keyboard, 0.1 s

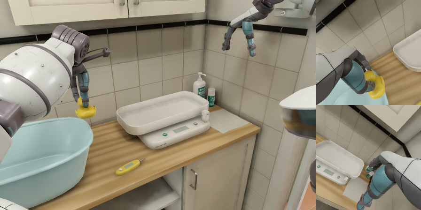R 330 205 927, 0 100 0, -50 0 86, 119, tips 21 -14 152, 30 130 154, 6 130 155. L -286 333 741, 0 100 1, 50 1 -87, 41, tips 22 -25 153, 30 -87 155, 6 -85 154. Camera 625, -1 44 90, 100 3 0

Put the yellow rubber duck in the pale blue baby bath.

L> a19 s14 x14
